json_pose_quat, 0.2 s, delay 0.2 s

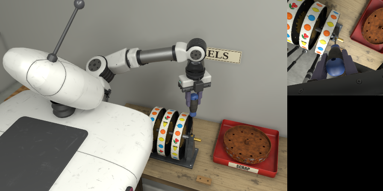R 612 -228 322, -2 0 -100, 58 -81 -1, 32. Base. Camera -238 -374 1009, 74 30 -60, 34 -94 -6
{"arm": {"position": [0.612, -0.228, 0.322], "rotation": [0.001, -0.952, -0.305, 0.008], "gripper": 0.032}, "base": [0.000, 0.000, 0.000]}

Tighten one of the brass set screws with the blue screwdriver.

{"arm": {"position": [0.607, -0.229, 0.320], "rotation": [-0.003, -0.964, -0.267, 0.001], "gripper": 0.022}}
